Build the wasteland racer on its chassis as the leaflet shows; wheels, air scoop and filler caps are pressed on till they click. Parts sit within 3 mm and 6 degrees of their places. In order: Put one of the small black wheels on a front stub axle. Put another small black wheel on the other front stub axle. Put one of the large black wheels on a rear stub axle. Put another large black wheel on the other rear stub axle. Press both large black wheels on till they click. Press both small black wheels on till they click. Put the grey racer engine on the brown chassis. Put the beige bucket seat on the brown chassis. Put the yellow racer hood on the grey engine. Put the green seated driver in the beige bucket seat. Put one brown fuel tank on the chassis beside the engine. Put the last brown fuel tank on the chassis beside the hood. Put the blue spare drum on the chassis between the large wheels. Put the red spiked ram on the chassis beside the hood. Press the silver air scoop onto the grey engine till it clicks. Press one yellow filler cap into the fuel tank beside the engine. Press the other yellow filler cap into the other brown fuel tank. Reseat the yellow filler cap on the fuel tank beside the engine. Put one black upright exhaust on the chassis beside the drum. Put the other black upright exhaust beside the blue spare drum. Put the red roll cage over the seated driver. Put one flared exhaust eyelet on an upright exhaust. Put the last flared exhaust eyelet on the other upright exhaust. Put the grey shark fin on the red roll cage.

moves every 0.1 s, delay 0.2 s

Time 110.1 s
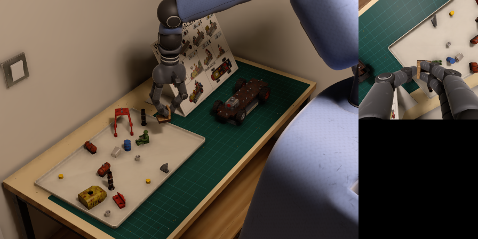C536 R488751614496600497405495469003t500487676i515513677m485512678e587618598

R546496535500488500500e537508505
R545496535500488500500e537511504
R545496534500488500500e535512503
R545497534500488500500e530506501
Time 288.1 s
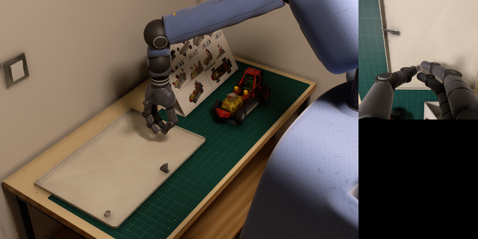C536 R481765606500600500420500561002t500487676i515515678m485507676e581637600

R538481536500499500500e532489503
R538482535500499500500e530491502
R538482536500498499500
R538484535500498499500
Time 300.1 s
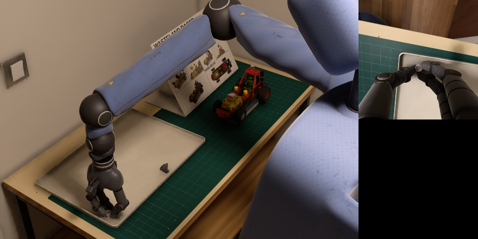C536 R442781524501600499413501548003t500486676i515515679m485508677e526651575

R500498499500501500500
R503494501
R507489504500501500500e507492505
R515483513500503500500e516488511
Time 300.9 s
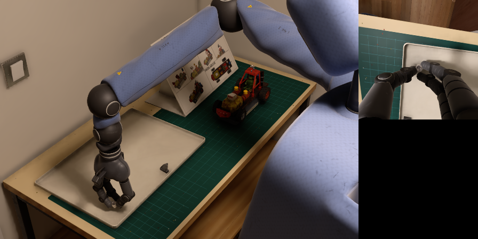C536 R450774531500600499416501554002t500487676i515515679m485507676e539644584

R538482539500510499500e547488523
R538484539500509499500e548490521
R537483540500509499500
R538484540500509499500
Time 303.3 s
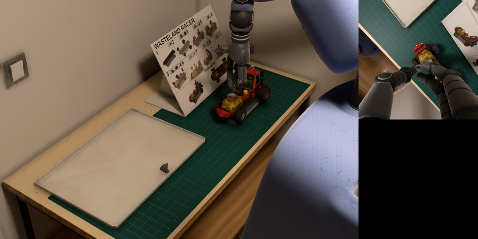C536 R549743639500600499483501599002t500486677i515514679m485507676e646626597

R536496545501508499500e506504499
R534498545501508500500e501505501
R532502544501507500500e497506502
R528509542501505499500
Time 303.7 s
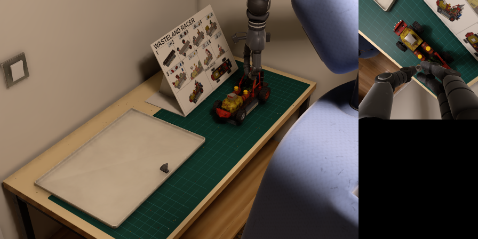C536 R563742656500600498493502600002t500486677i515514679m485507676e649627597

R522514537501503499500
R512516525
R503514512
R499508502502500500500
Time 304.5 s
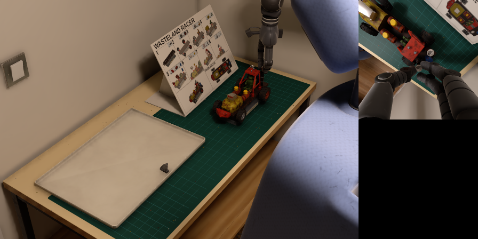C536 R577750678500600499502501600002t500486677i515514679m485507676e646632598

hold
hold
hold
hold
hold
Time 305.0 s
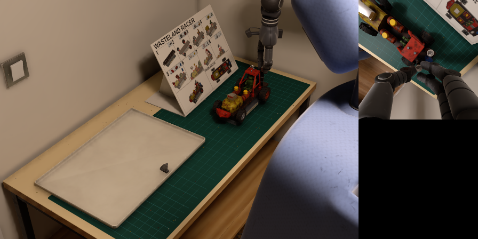C536 R576750678500600499502501600002t500486677i515514679m485507676e645633598

R499498498
R499497498
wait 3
R500499499501500500500
R500500499502500501500
R500502499502500501500
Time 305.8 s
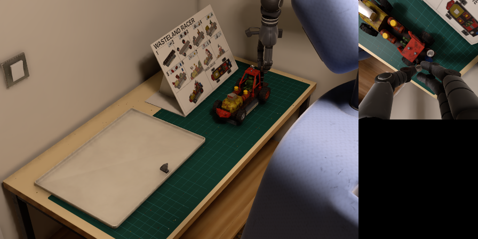C536 R576750678500600499502501600002t500486677i515514679m485507676e645632598

R500503498
R499504498
R500503498
R500501499
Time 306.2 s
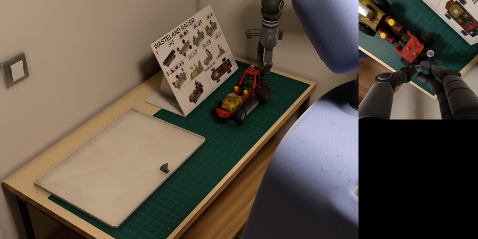C536 R576752678499600501502499600002t500486677i515514679m485507676e647633598

R500500499
hold
hold
R500498498i500495498
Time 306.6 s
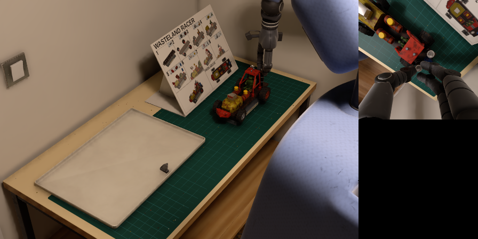C536 R576753678499600501502499600002t500486677i515514678m485507676e647634598

Rt500502499i500498499
Rt500499500i500501500m500501500
Rt500497500i500502500m500503500
Rt500496500i500503500m500504500
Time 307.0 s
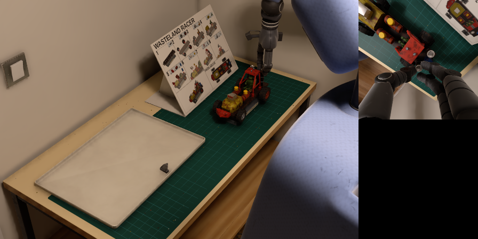C536 R576753678499600501502499600003t500486677i515515679m485507676e647634598

R499496498t500495500i500504500m500505500
R497487498500499500500t500495500i500505500m500508501e493494501
R493476497500497500500t500497500i500502500m500508502
R481471487500490500500
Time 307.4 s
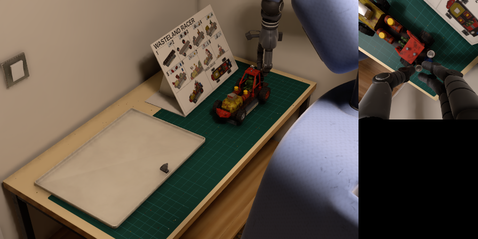C536 R576753678499600501501499600011t500481677i515518679m485511676e647634598

R471474474500483499500m500504501
R464481465500479499500i500500499e487489501
R462488460500477499500e486489501
R461495457500476500500e485492502
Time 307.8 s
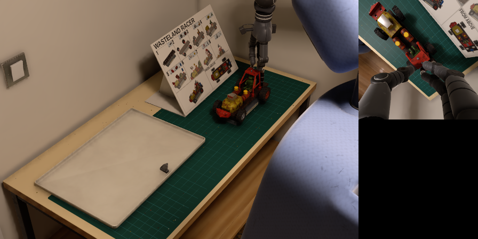C536 R567742671499600502484498599018t500479677i515520679m485518678e646628598

R461498457499476500500e485495502
R463501457499477500500e482497503
R463503456499477500500e481497503
R462504455499477500500
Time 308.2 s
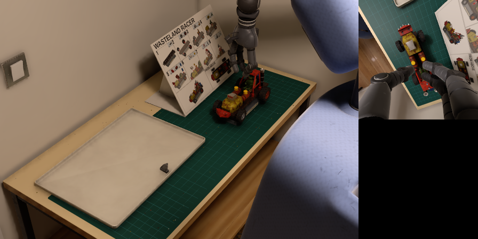C536 R548741652499600502447498585018t500479677i515520678m485519678e639623598

R463505455499477500500
R463506455499477500500e474498503
R464506456499478500500
R463507456500478500500
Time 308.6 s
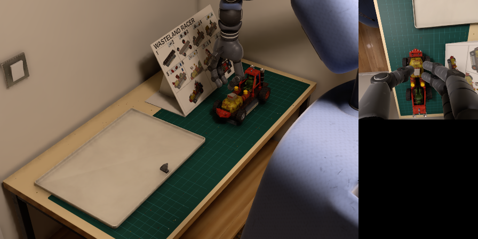C536 R534743636500600501425499566018t500479677i515520678m485519678e632622599

R463509456500479500500e468502503
R464510456499479500500e466501502
R465511456499479500500e465502501
R465512456499479500500e463503500
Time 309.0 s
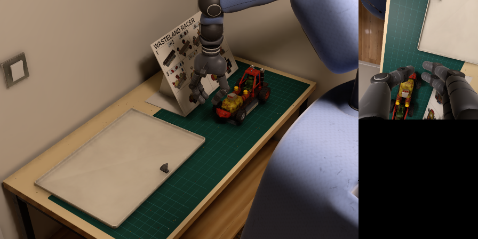C536 R518747618500600501408500538018t500479677i515520678m485519678e620620600

R466512456500480500500e462504499
R466512456500481500500e462507499
R466514455499481500500e461508498
R466516456499482500500e458508496
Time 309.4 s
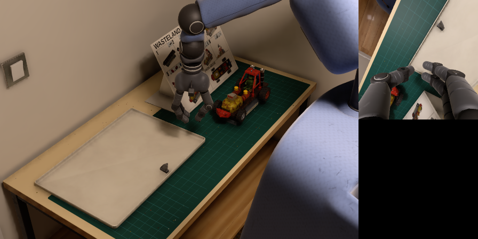C536 R503753600501600500400501509018t500479677i515520678m485519678e603620600

R467517457500484500500e458510495
R469519460500487501500e460512494
R474520464500490501500
R483518475500494500500
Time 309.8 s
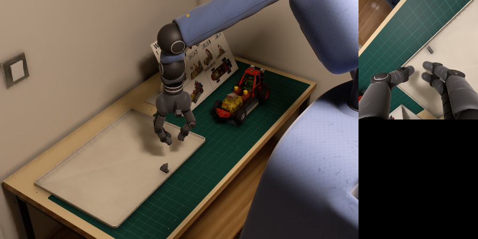C536 R489761582501600500401501483018t500479677i515520678m485519678e585623598

R492515485
R497509494
hold
hold
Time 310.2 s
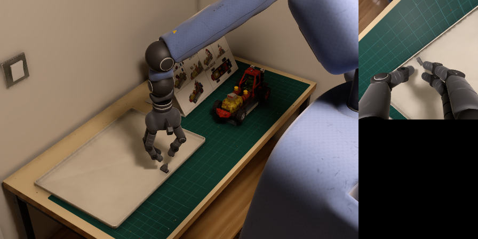C536 R482769573501600500403501476018t500479677i515520678m485519678e573628597

hold
hold
R499503498499500501500t500504500i500496501m500496500
R500508498
R500511499i500496500
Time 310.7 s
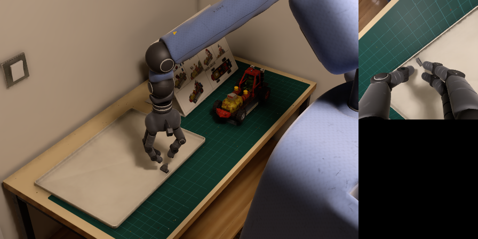C536 R482769573501600500403501476018t500479677i515520678m485519678e573628597

R500511499t500506498i500496498m500496498
R500511498t500501500i500499500m500499500
R500511498e496508500
R500510498
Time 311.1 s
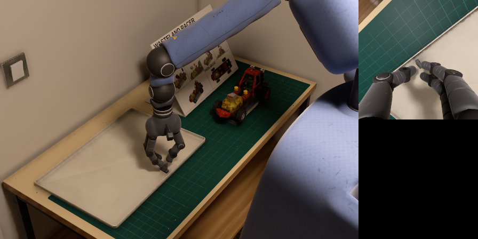C536 R482775573500600499403500476007t500485676i515515677m485514677e573633597

R500507499t500499500
R500504499
hold
hold
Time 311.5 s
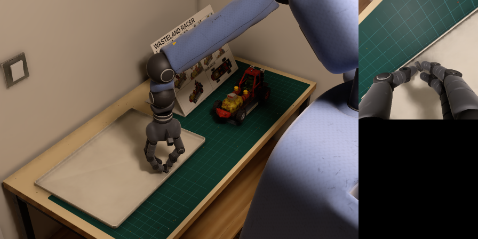C536 R482778573500600499403500476009t500484677i515516679m485515678e571635597

hold
R500499499t500505500i500494500m500495500
R500500499500499500500
Rt500505500i500494499m500495500
Rt500505500i500494499m500494500
Rt500502499i500497499m500498499
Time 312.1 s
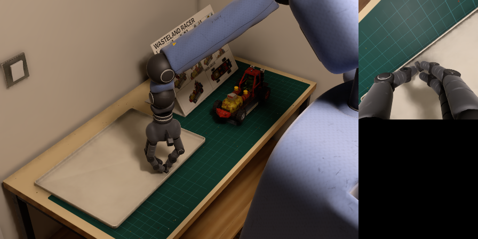C536 R482779573500600499403500476003t500487677i515512679m485512678e571635597

Rt500504498i500496498m500496498
Rt500506497i500495498m500496498
Rt500504498i500496498m500498499
Rt500502499i500497499
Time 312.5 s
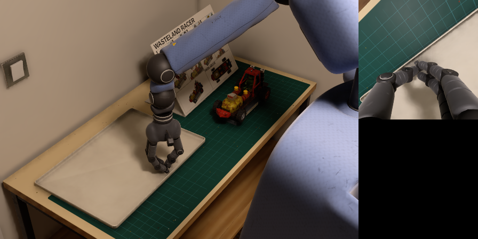C536 R482779573500600499403500475000t500490676i515509678m485508678e571635597

Rm500501500
R500498498
R500497499
R502492501500499500500
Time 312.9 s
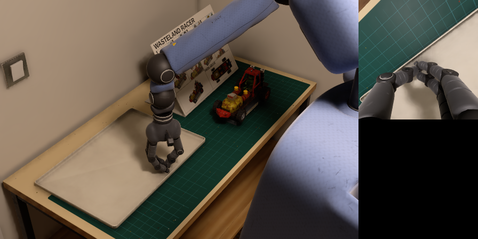C536 R482779573500600499403500475000t500490676i515509678m485506677e571635597

R505487505500497500500
R512482514500492500500
R520479524500487500500e525482504
R528478534499483500500e534480505
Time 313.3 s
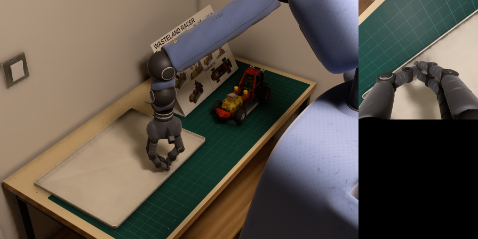C536 R483776574500600499404500474000t500490676i515509678m485507677e573633598

R531477539499481500500t500503499i500496499m500499500e536480504
R533478542499480500500t500504499m500498500e542491506
R533479542499479500500t500504498i500494498m500498499e542499506
R534480542499479500500t500505498m500498499
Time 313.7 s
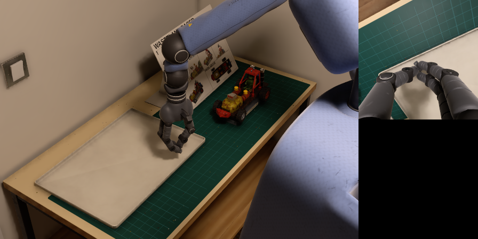C536 R494768588500600498412499452000t500490676i515509678m485507677e587625599

R533480541500479500500t500506498i500493497m500497499e537499503
R532480542500479500500m500498499e536504503
R533482542500479500500e531501501
R534483543500479499500i500492497m500497499
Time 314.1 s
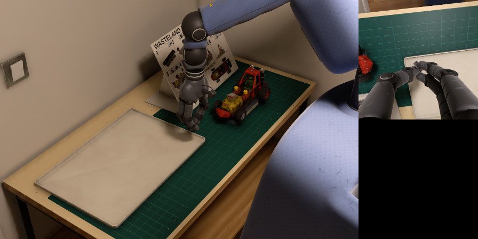C536 R508759606500600496431497427000t500491676i515509678m485506676e605623601

R534483542500480499500e525503500
R534482542500480500500
R534484543499480500500
R533483543500479500500
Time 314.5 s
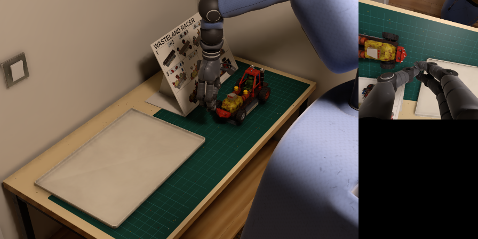C536 R523752625501600495456496410000t500491676i515508678m485505676e619622601

R533484543500480499500e507491497
R535485543500480499500e504491497
R534485543500481500500e501492498
R534487543500481500500
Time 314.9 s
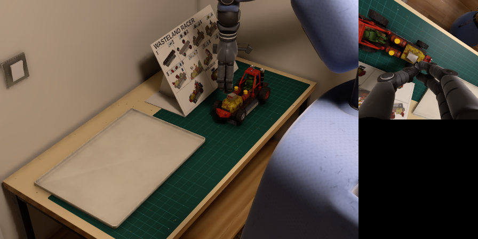C536 R540746646502600494488494401000t500491676i515508678m485505676e627618599

R534488543500482500500
R532491540501485499500e497510503
R528494535501488499500
R520502523501493499500
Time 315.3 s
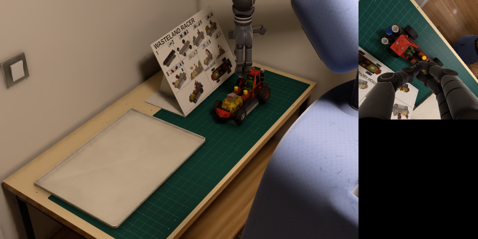C536 R553741662502600493513493401000t500491676i515508678m485505676e628616598

R511506513
R504504504501499500500
R501501500t500504499i500494498m500499500
R500499498t500502499i500495498m500501500
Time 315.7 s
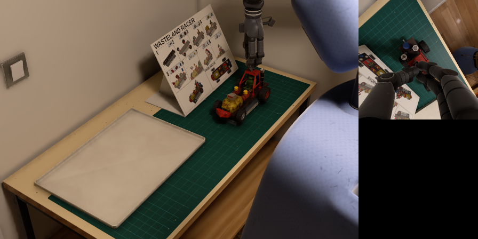C536 R563742674504600494524493403000t500491676i515508678m485505676e628620599

hold
hold
hold
hold
